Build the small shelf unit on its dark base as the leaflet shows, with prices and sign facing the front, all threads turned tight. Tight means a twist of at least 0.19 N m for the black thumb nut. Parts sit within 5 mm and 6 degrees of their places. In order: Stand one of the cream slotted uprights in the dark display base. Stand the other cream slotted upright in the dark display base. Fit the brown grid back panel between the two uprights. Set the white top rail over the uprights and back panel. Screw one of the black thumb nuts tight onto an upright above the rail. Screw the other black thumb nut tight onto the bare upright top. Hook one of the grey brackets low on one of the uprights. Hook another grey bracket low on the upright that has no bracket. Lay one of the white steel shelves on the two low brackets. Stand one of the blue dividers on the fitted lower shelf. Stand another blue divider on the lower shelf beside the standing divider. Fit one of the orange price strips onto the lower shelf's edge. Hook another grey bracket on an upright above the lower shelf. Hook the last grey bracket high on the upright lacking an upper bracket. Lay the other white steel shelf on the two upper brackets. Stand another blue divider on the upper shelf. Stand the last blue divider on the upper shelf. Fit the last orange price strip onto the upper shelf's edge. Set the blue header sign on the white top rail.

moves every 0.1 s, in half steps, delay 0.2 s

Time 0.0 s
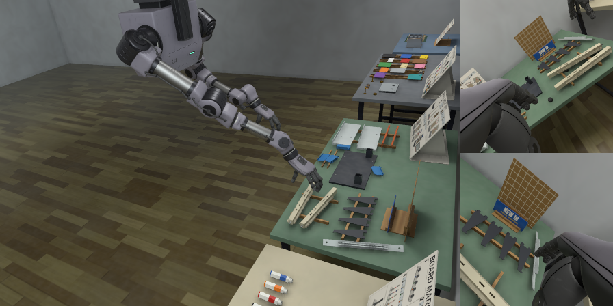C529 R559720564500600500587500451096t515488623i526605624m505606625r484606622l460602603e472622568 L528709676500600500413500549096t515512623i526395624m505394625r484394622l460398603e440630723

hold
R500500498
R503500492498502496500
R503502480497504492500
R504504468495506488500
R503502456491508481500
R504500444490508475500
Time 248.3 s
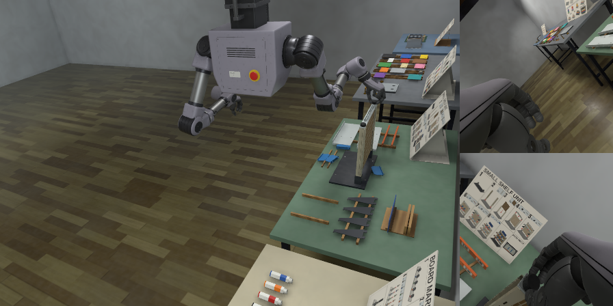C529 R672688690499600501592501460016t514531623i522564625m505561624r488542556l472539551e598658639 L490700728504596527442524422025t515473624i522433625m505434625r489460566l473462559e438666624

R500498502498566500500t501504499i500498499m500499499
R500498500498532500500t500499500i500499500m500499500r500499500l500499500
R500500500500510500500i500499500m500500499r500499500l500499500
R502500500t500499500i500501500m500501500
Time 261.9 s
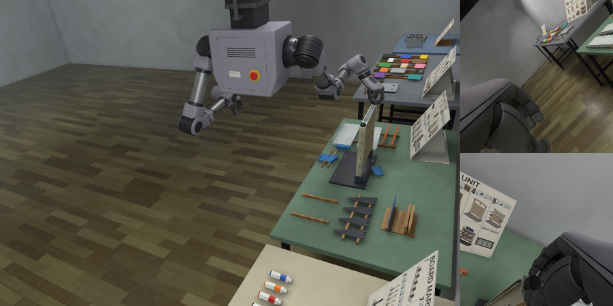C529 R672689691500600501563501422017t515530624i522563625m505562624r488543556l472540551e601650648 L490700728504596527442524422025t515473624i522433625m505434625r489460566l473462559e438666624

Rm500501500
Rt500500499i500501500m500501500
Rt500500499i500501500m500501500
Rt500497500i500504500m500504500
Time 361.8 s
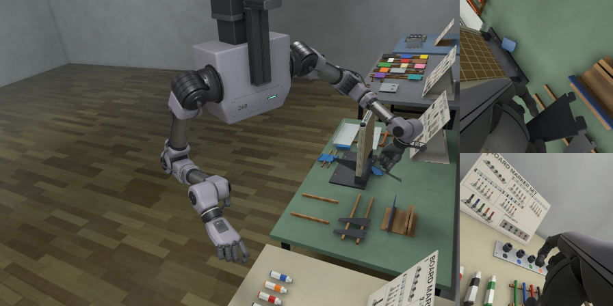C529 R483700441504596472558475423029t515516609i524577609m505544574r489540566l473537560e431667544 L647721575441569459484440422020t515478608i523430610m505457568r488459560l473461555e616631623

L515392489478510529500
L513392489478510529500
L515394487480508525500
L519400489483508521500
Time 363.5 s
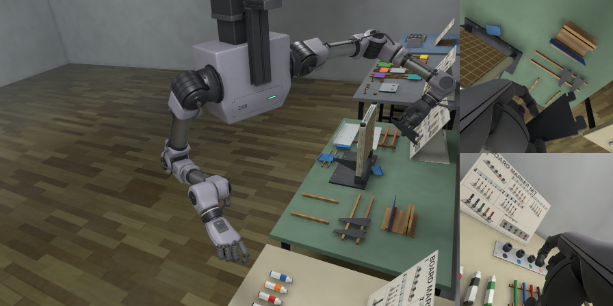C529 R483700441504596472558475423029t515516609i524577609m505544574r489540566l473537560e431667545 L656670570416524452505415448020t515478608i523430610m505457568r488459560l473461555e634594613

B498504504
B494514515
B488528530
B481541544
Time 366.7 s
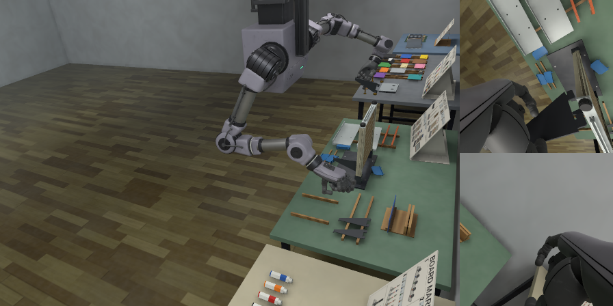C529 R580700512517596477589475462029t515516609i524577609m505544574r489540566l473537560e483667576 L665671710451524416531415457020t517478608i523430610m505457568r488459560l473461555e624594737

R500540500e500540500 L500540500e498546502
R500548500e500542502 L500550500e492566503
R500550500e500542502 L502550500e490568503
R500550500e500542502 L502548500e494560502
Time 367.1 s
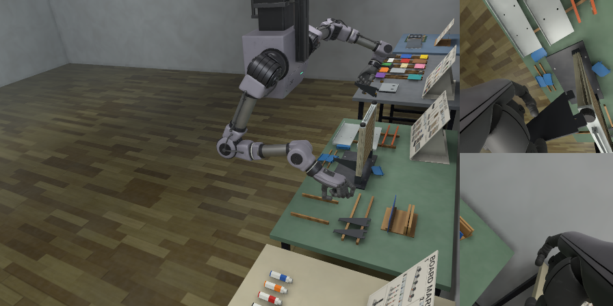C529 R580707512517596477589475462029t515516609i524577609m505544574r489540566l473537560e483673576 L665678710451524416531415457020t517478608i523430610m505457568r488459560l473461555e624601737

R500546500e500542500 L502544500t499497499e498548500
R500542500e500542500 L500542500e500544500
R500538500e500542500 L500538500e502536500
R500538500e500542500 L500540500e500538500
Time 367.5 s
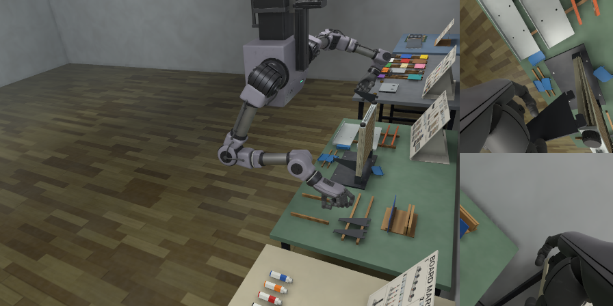C529 R580718512517596477589475462029t515516609i524577609m505544574r489540566l473537560e483682576 L665688710451524416531415457020t516478608i523430610m505457568r488459560l473461555e623614737

R500544500e500542500 L500544500e500546500
R500542500e500542500 L500542500e500544500
R500542500e500542500 L500542500e500542500
R502538500e500542500 L502540500e502536500
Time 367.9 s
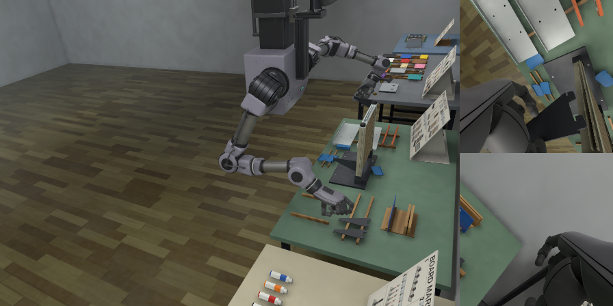C529 R580726512517596477589475462029t515516609i524577609m505544574r489540566l473537560e483691576 L665697710451524416531415457020t515478608i523430610m505457568r488459560l473461555e623623737

R500540500e500542500 L500540500e502538500
R500540500e500540500 L500540500e500540500
R500544500e500542500 L500542500e500544500
R500542500e500542500 L500542500e500544500
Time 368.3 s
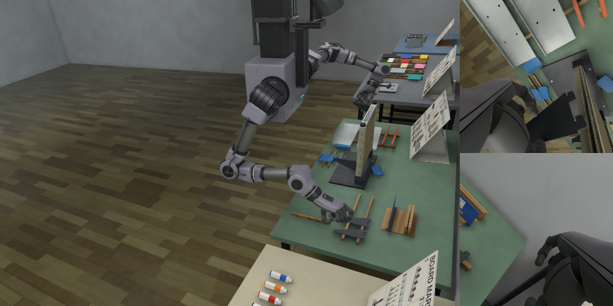C529 R580735512517596477589475462029t515516609i524577609m505544574r489540566l473537560e483700576 L665706710451524416530415457020t515478608i523430610m505457568r488459560l473461555e623631737

R500538500e500542500 L502538500e502536500
R500540500e500542500 L500540500e500540500
R500540500e500540500 L500540500e500538500
R500538500e500540500 L500538500e502534500
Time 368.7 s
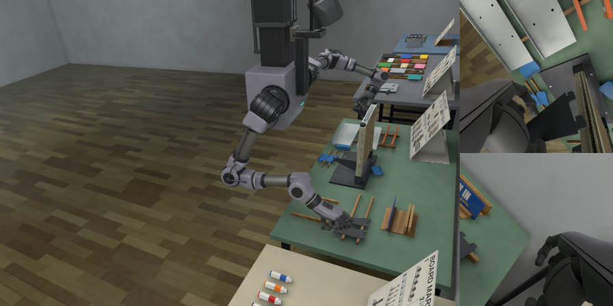C529 R580744512517596477589475462029t515516609i524577609m505544574r489540566l473537560e483709576 L665714710451524416530415457020t515478608i523430610m505457568r488459560l473461555e623640737

R500532500e498540498 L500530500e508516497
R500524500e498536498 L500524500e512502495
R500510500e500520498 Le508498497
Re500506500
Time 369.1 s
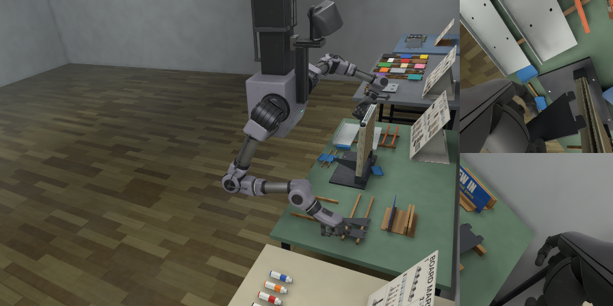C529 R580751512517596477589475462029t515516609i524577609m505544574r489540566l473537560e483717576 L665722710451524416531415457020t515478608i523430610m505457568r488459560l473461555e624647737

hold
hold
hold
L488516501496500500500
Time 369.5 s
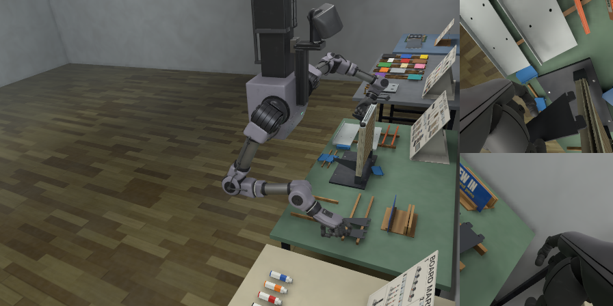C529 R580752512517596477589475462029t515516609i524577609m505544574r489540566l473537560e483720576 L665723710451524416531415457020t515478608i523430610m505457568r488459560l473461555e625645736

L476532500490498499500
L460552495484498499500
L455562487480498497500
L454570475476498496500
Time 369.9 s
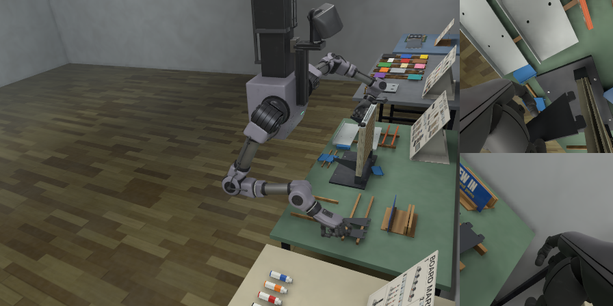C529 R580752512517596477589475462029t515516609i524577609m505544574r489540566l473537560e483720576 L662727710452520415531413462020t515478608i523430610m505457568r488459560l473461555e625646736

L460566469476500496500
L470556466478500496500i500504498
L484538471484500497500m500499499
L495520484t501498500m500499498r500499499l500500499
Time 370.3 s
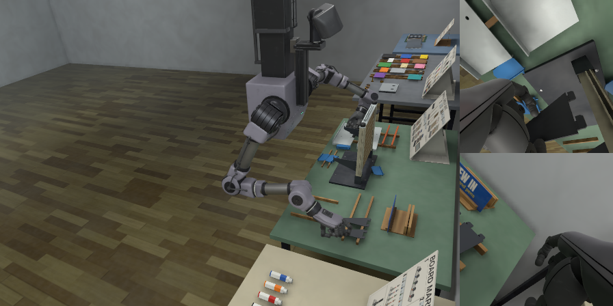C529 R580752512517596477589475462029t515516609i524577609m505544574r489540566l473537560e483720576 L653740704453507412529407478020t515478608i523430610m505457568r488459560l473461555e617661739

L500508494498500498500
Lr500499499
Lt500497499i500503499m500500499r500500499l500500499
hold
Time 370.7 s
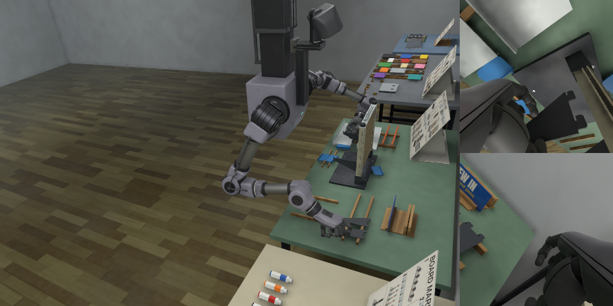C529 R580752512517596477589475462029t515516609i524577609m505544574r489540566l473537560e483720576 L651744701453503412527405483021t516478609i523430609m505456566r488458559l473461554e614669738

hold
L502498500500502500500
L504500498498502500500
L506500498496502498500
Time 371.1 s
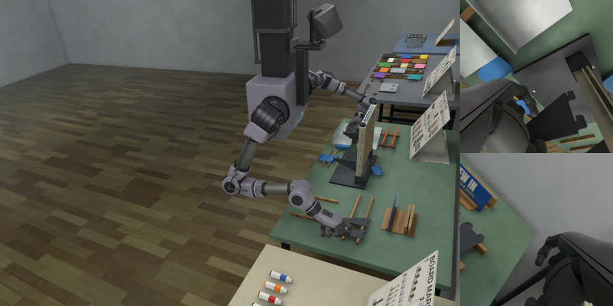C529 R580752512517596477589475462029t515516609i524577609m505544574r489540566l473537560e483720576 L651744701453503412527405482021t516478608i523430609m505456565r488458558l473461553e614669738

L504500498
L506500498498502498500
L506500498
L504500498496500500500
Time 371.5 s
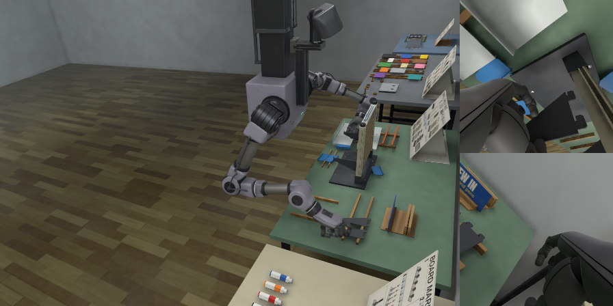C529 R580752512517596477589475462029t515516609i524577609m505544574r489540566l473537560e483720576 L652744701451502413526405484021t516478608i523430609m505456565r488458558l473461553e614671738

L502500500498500500500
L500500500
hold
hold
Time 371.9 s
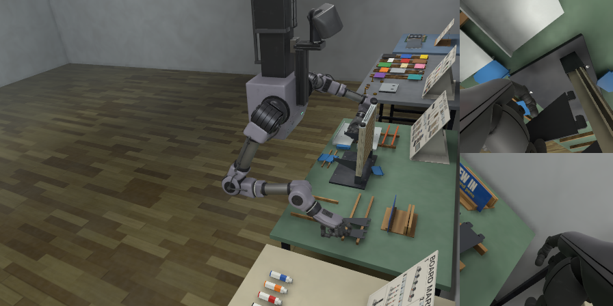C529 R580752512517596477589475462029t515516609i524577609m505544574r489540566l473537560e483720576 L653744701451501413526405485021t516478608i523430609m505456565r488458558l473461553e614673737

hold
hold
L500500498
hold
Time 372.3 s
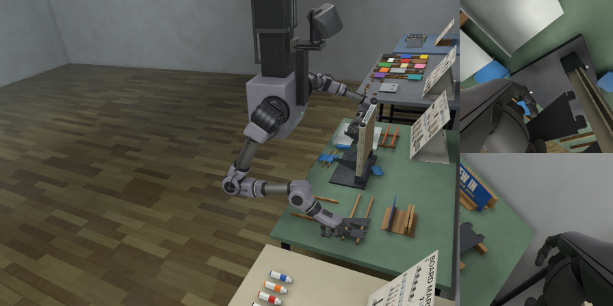C529 R580752512517596477589475462029t515516609i524577609m505544574r489540566l473537560e483720576 L653744701451501413526405485021t516478608i523430609m505456565r488458558l473461553e614673737

hold
hold
hold
hold
L500498498
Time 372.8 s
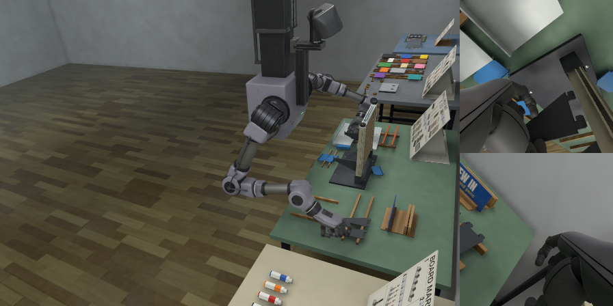C529 R580752512517596477589475462029t515516609i524577609m505544574r489540566l473537560e483720576 L653744700451501413526405485021t516478608i523430609m505456565r488458558l473461553e614673737

L500498498502500500500
hold
hold
hold
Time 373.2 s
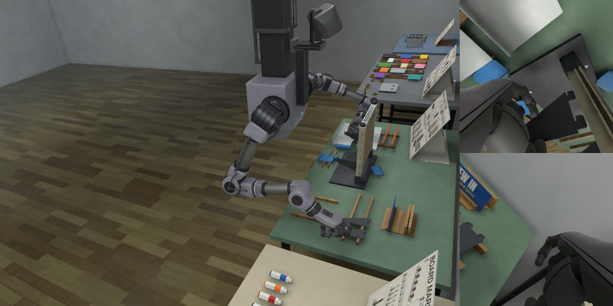C529 R580752512517596477589475462029t515516609i524577609m505544574r489540566l473537560e483720576 L653744700451501413526405484021t516478608i523430609m505456565r488458558l473461553e614672737

hold
L502502500
Lm500500501r500500501
Ll500500501
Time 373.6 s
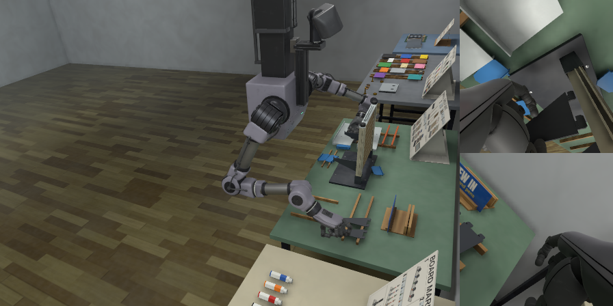C529 R580752512517596477589475462029t515516609i524577609m505544574r489540566l473537560e483720576 L653744700451502413526405484021t516478608i523430609m505456565r488458558l473461553e614672737

L502500498m500500502
L504500496r500501501
L506500496l500500501
hold
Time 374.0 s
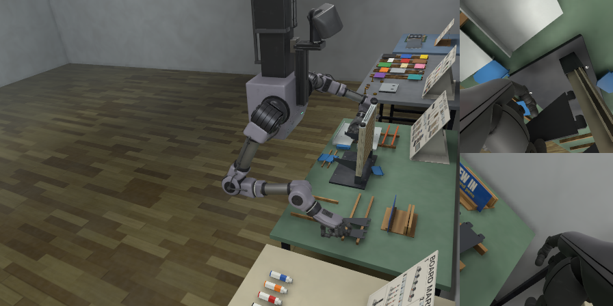C529 R580752512517596477589475462029t515516609i524577609m505544574r489540566l473537560e483720576 L653744700451502413526405484021t516478608i523430609m505456567r488458559l473461554e614673737

L502500498
L502500500
hold
hold
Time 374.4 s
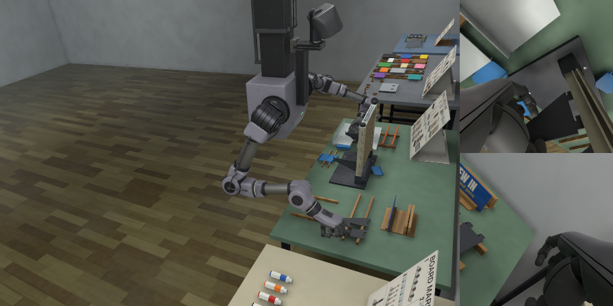C529 R580752512517596477589475462029t515516609i524577609m505544574r489540566l473537560e483720576 L654744700451502413526405484021t516478608i523430609m505456567r488459560l473461555e614674736

L502498498502500500500
L504498498504500500500
L506498496504502502500
L508498495504502502500
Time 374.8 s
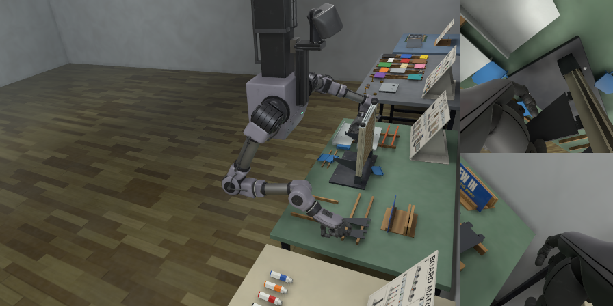C529 R580752512517596477589475462029t515516609i524577609m505544574r489540566l473537560e483720576 L655744699451502413526405483021t516478608i523430609m505456567r488459560l473461555e614674736

L508500495504502502500
L508500495502502502500
L506502496
L504504498
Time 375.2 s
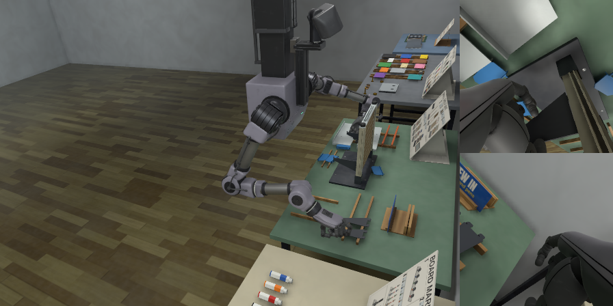C529 R580752512517596477589475462029t515516609i524577609m505544574r489540566l473537560e483720576 L656744699450504414527406480020t515478608i523430610m505456567r488459560l473461555e615676735

L502506498
L502508498
hold
L500504500
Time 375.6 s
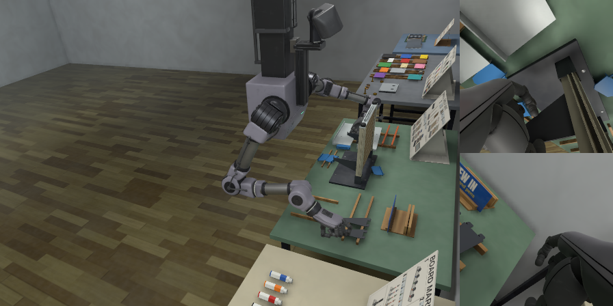C529 R580752512517596477589475462029t515516609i524577609m505544574r489540566l473537560e483720576 L657744698449503414528406480020t515478608i523430609m505456567r488459560l473461555e615679734

hold
hold
hold
hold
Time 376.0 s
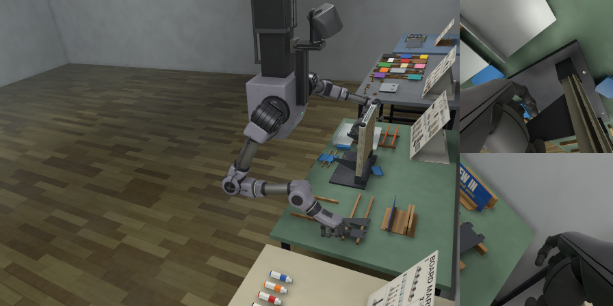C529 R580752512517596477589475462029t515516609i524577609m505544574r489540566l473537560e483720576 L657745698449503414527406480020t515478608i523430610m505456567r488459560l473461555e615680733

Lt501499500i500502500
Lt500501500i500501500
Li500499500
Lt500501500
Lt500501500i500498500
Lt500502500
Lt500505500i500495500
Li501494499m500501503r500501503l500501502
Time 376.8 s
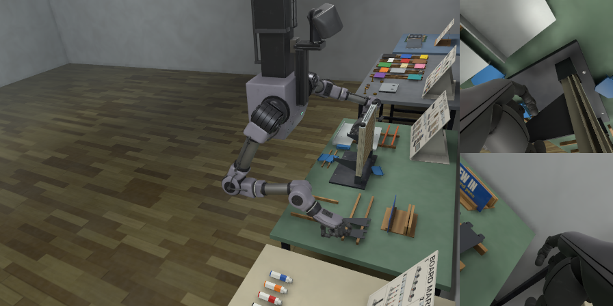C529 R580752512517596477589475462029t515516609i524577609m505544574r489540566l473537560e483720576 L657746698449503414527406480023t515479608i523428610m505456567r488459560l473461555e615680733

Lt501503500m500501505r500501504l500501504
Li500499500m500500505r500500505
L502502502r500500503
L505500508m500500502r500500502l500500501
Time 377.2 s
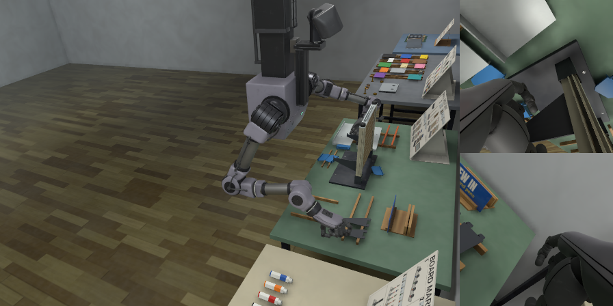C529 R580752512517596477589475462029t515516609i524577609m505544574r489540566l473537560e483720576 L657745698449503414527406480030t515484608i524422609m505457571r489460563l473462557e615680733

L511500517
L516500527l500500501
L518500529
L516498527
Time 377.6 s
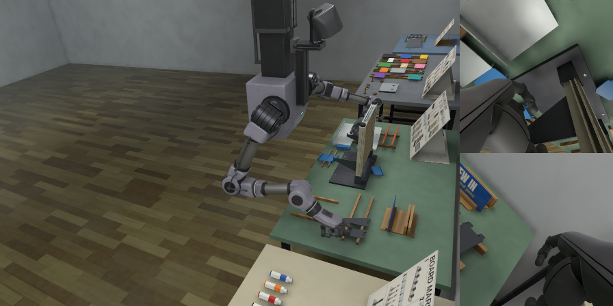C529 R580752512517596477589475462029t515516609i524577609m505544574r489540566l473537560e483720576 L658746701450504414527406480030t515484608i524423610m505457574r489460566l473462559e615681732

L511498519
hold
hold
hold
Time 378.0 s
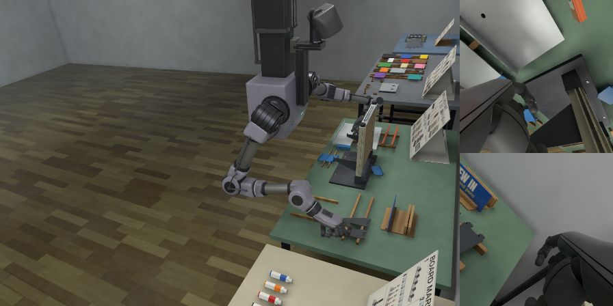C529 R580752512517596477589475462029t515516609i524577609m505544574r489540566l473537560e483720576 L661745706450503414527406480030t515484608i524423610m505457574r489460566l473462559e618684729

Lt500500501i500499502m500500501
Lt500504508i500493510m500499512
Lt500513514i501483515m500490532
Lt500523513i502478511m500462546
Lt500523506i501483504m500441536
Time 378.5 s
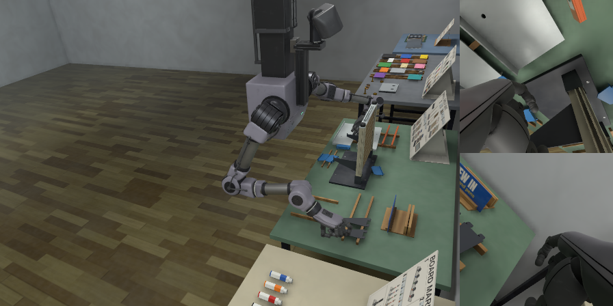C529 R580752512517596477589475462029t515516609i524577609m505544574r489540566l473537560e483720576 L661745706449503414527406480035t515487613i524417617m505457582r489460566l473462559e619684728

Lm500456517
Lm500475501
Lt500502500i500498500m500489500
Lm500493500
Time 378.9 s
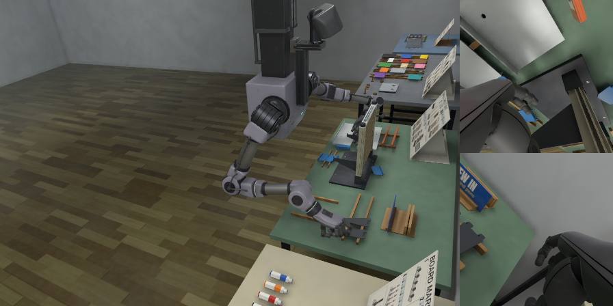C529 R580752512517596477589475462029t515516609i524577609m505544574r489540566l473537560e483720576 L661745706449503414527406480096t515511623i526396625m505402626r489460566l473462559e619684728

hold
hold
hold
L504500500500502496500t500497501i499505501m500504500
L510498501501506488500t500493501i499509501m500507500
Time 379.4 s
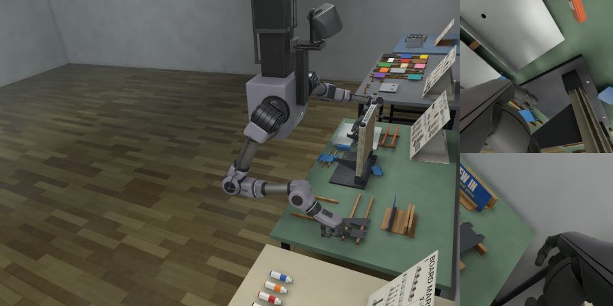C529 R580752512517596477589475462029t515516609i524577609m505544574r489540566l473537560e483720576 L661745706449503414527406480096t515512623i526395624m505394625r489460566l473462559e619684728

L518496501501512482500t500490501i499511500m500510500
L522494502500514476500t500490501i499510500m500510500
L526494502498516472500t500490500i499509500m500511500
L528496506500518468500t500490500i499510500m500511500
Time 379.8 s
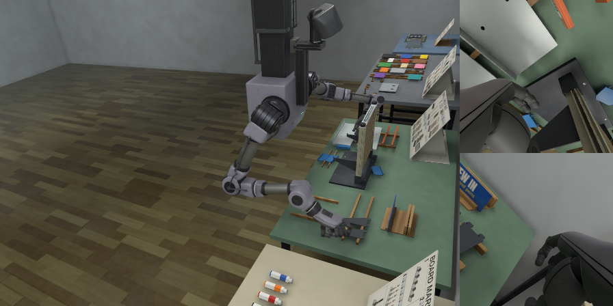C529 R580752512517596477589475462029t515516609i524577609m505544574r489540566l473537560e483720576 L664745706445509417517404478084t515504624i525406625m505403625r489460566l473462559e619683729

L530498504500518468500t500489500i499511500m500511500
L530496506500518468500t500489500i499511500m500511500
L528496506498518470500t500489500i499510500m500511500
L530498506498518470500t500490500i499510500m500511500
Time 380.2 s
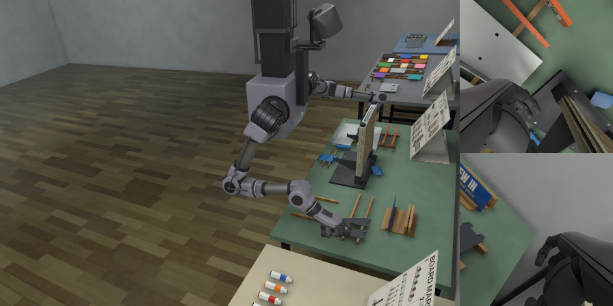C529 R580752512517596477589475462029t515516609i524577609m505544574r489540566l473537560e483720576 L669745707438521424492403479058t515491625i524419625m505417625r489460566l473462559e620681730

L530498504498518470500t500490500i499506500m500511500
L530498504498518468500t500490500i499506500m500505500
L530498506498518468500t500497500m500505500
L530498504498518470500t500496500i500503500
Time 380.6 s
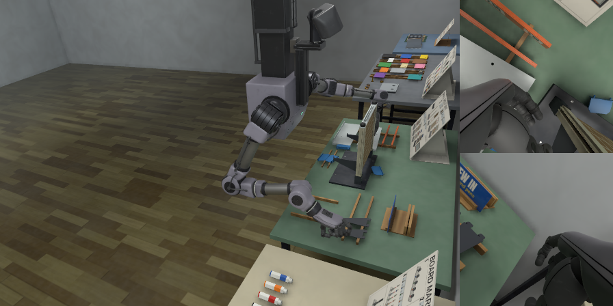C529 R580752512517596477589475462029t515516609i524577609m505544574r489540566l473537560e483720576 L675744709434535433468407483033t515478625i523430626m505431625r489460566l473462559e620678730

L530498502498520470500t500497499i500503499m500503499
L530498502498520470500t500499500i500501500m500501500
L530498502496518470500t500499500
L530500500496518470500
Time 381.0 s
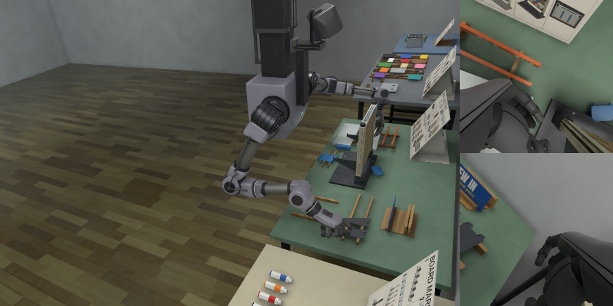C529 R580752512517596477589475462029t515516609i524577609m505544574r489540566l473537560e483720576 L682745710435549442446417491024t515473624i522434625m505434625r489460566l473462559e620676731

L530502500496518470500
L530502500496518468500
L528504500496516470500
L524506502498514474500
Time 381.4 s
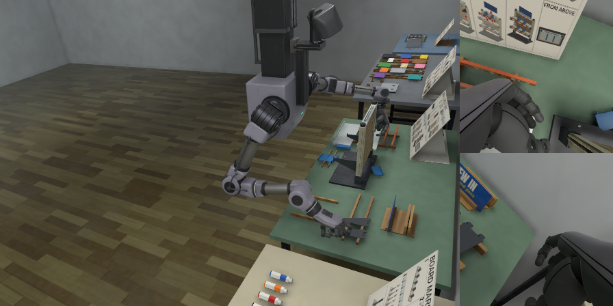C529 R580752512517596477589475462029t515516609i524577609m505544574r489540566l473537560e483720576 L688745710440562449428431502024t515473624i522434626m505434625r489460566l473462559e621675732

L518506499497512480500
L514504499499510484500
L508502501
hold
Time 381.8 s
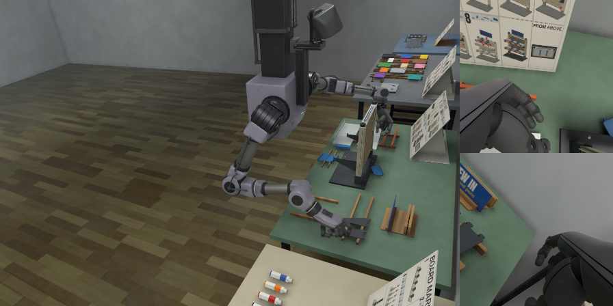C529 R580752512517596477589475462029t515516609i524577609m505544574r489540566l473537560e483720576 L693746710446571454417445511024t515473624i522434626m505434625r489460566l473462559e620675732

hold
hold
B497500505
B490501518
B480501536
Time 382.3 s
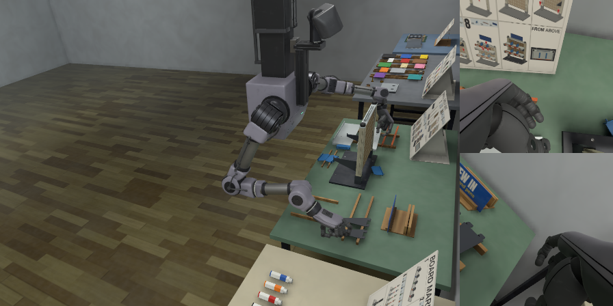C529 R580752512517596477589475462029t515516609i524577609m505544574r489540566l473537560e483720576 L694747710448572454416447512024t515473624i522434626m505434625r489460566l473462559e620675732

B472502552
B467502561
B467502561
B471502553
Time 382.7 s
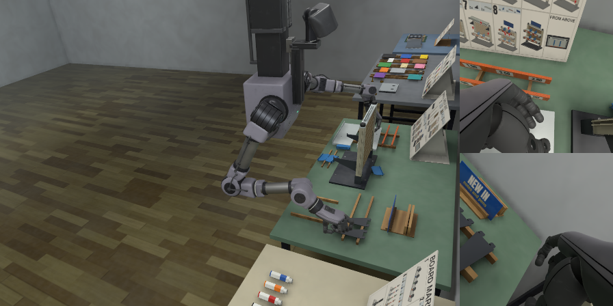C529 R584752520519596479592475471029t515516609i524577609m505544574r489540566l473537560e481720574 L679747728452572450416447504024t515473624i522434626m505434625r489460566l473462559e603675743

B479502539
B489501521
hold
hold
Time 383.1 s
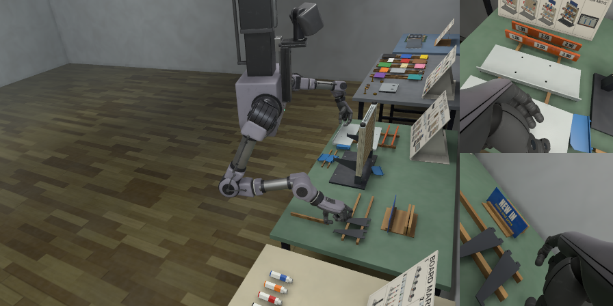C529 R588752535522596482596475485029t515516609i524577609m505544574r489540566l473537560e479720572 L649747755461572443416447491024t515473624i522434626m505434625r489460566l473462559e573675758

hold
hold
hold
hold
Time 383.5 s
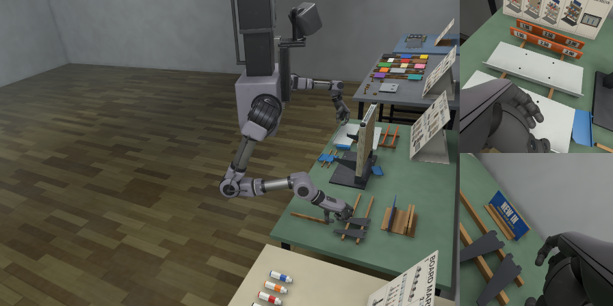C529 R589752535523596482596475486029t515516609i524577609m505544574r489540566l473537560e479720572 L648747756461572442416447490024t515473624i522434626m505434625r489460566l473462559e572675758

L506504500502504494500
L510508501505508488500
L516512501505512480500
L522516500506514474500
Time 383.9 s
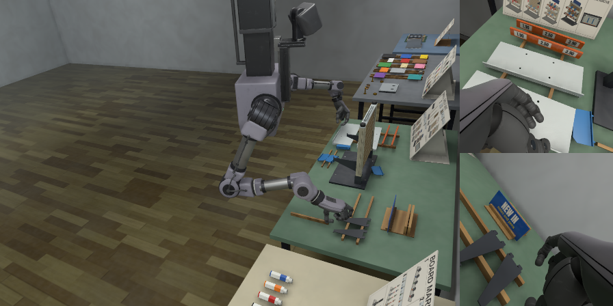C529 R589752535523596483596475486029t515516609i524577609m505544574r489540566l473537560e479720572 L649747756462573443415448491024t515473624i522434626m505434625r489460566l473462559e572675758

L524518500508518472500
L526518500510520469500
L528516500510518469500
L528514500510518469500
